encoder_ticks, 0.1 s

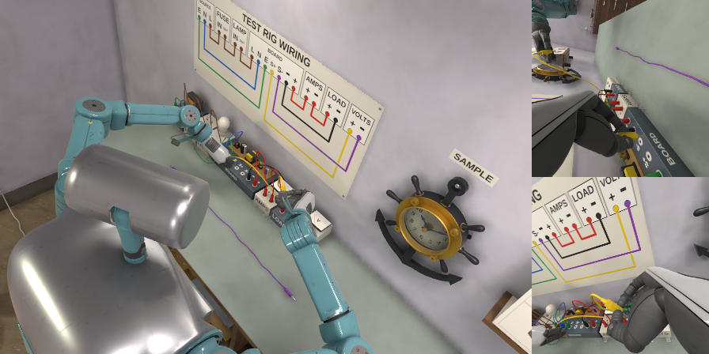R joints 71 27 -64 113 35 -59 115, 529 55 273, 9 86 -51, 98 -16 -10, 1, tips 18 34 106, 19 56 108, 7 45 64. L joints 86 65 -94 81 130 -42 -110, 575 350 113, 55 0 -84, 1 100 0, 0, tips 15 -36 125, 17 -56 126, 7 -44 63. Torso joints 296. Base. Camera -79 -393 1136, 52 44 -73, 75 -65 13
2856,2356,1321,3338,2450,1371,3355,1,18,34,106,19,56,108,7,45,64,3022,2790,980,2969,3532,1570,794,0,15,-36,125,17,-56,126,7,-44,63,296,0,0,2048

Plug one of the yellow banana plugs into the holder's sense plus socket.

2769,2322,1279,3324,2260,1380,3426,0,18,37,105,19,53,106,7,45,64,3006,2747,999,2877,3561,1547,749,0,16,-51,120,19,-40,120,6,-44,63,297,0,0,2048
